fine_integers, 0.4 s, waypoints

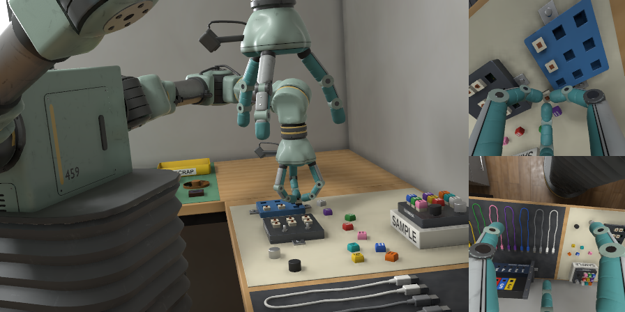R 452 -18 286, 0 0 -100, 0 100 0, 142, tips 0 -82 147, 71 41 147, -71 41 147. L 341 443 37, 0 0 -100, -43 90 0, 13, tips 0 14 133, 13 -8 133, -13 -8 133. Base. Camera 662 -716 374, -37 91 -18, 93 36 -9
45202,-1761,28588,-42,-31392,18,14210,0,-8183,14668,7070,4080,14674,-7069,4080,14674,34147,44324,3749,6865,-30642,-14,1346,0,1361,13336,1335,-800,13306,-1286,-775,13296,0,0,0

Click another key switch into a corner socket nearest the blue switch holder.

45233,-1764,28572,-45,-31394,31,14210,0,-8180,14669,7068,4079,14675,-7068,4079,14675,36885,38166,3485,6853,-30634,7,0,0,-345,11967,-959,499,11111,932,601,11130,-11,13,1
